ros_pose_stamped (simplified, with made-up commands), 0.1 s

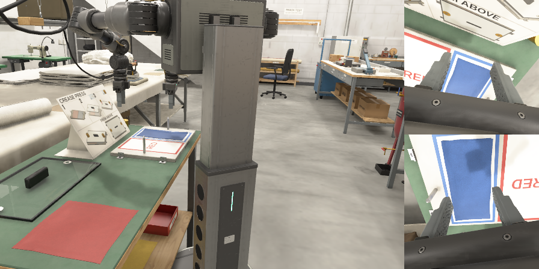R 428 26 191, 0 0 -100, -89 45 0, 59. L 545 260 191, 0 0 -100, 89 -45 0, 59. Base. Camera -1061 561 553, 86 -41 -31, -42 -91 3
right_pose: {position: {x: 0.4280, y: 0.0257, z: 0.1908}, orientation: {x: -0.525, y: 0.851, z: -0.001, w: 0.001}}
right_gripper: {position: 0.0594}
left_pose: {position: {x: 0.5451, y: 0.2603, z: 0.1913}, orientation: {x: 0.851, y: 0.526, z: 0.001, w: 0.002}}
left_gripper: {position: 0.0593}
base: {forward: 0.0000, left: 0.0000, turn_left: 0.000}

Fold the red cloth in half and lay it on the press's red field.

right_pose: {position: {x: 0.4293, y: 0.0265, z: 0.1908}, orientation: {x: -0.529, y: 0.849, z: 0.000, w: 0.000}}
left_pose: {position: {x: 0.5463, y: 0.2611, z: 0.1912}, orientation: {x: 0.851, y: 0.526, z: 0.001, w: 0.002}}
base: {forward: -0.0260, left: -0.0006, turn_left: 0.050}
